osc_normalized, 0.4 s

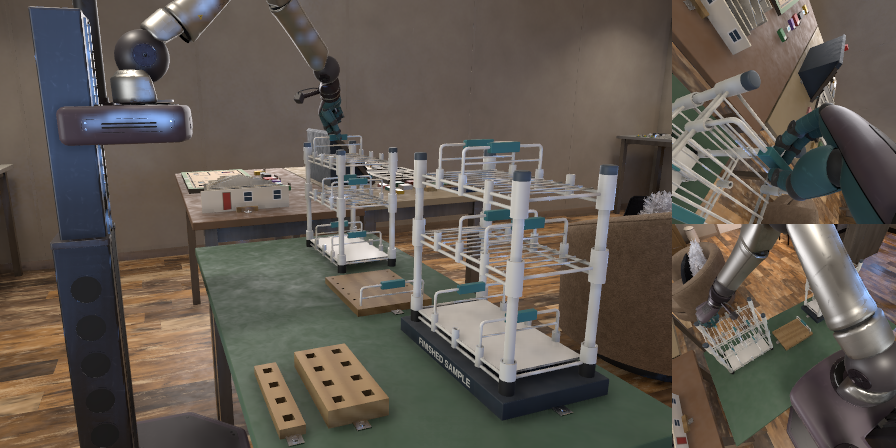R 617 289 377, 43 3 -90, -5 100 1, 9, tips 15 34 125, 24 58 125, 7 57 126, -10 43 56, -21 41 52. Base. Camera 83 -1282 481, 31 92 -23, 95 -32 -1

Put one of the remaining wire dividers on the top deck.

[0.003, -0.007, -0.003, 0.000, 0.000, 0.000, 1.00, 0.000, -0.016, 0.003, 0.001, 0.010, 0.002, 0.001, 0.010, 0.003, 0.000, 0.000, 0.000, 0.000, 0.000, 0.000, 0.000, 0.000, 0.000]
